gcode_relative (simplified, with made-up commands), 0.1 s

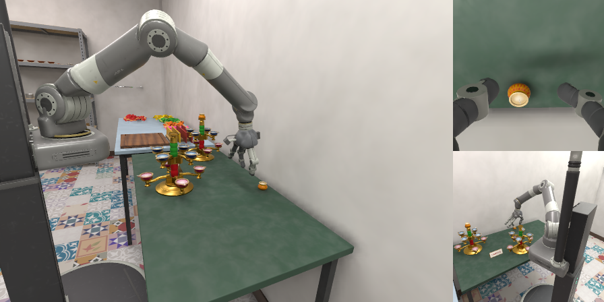R 660 -277 118, 14 -2 -99, 34 94 3, 63, tips 0 -44 176, 30 125 157, 0 42 178, -30 124 157. Base. Camera -24 -896 455, 64 71 -28, 75 -66 5

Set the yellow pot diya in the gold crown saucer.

G91 G1 X16.7 Y-10.6 Z-9.3 A-0.2 B-0.4 C2.8 S64.0
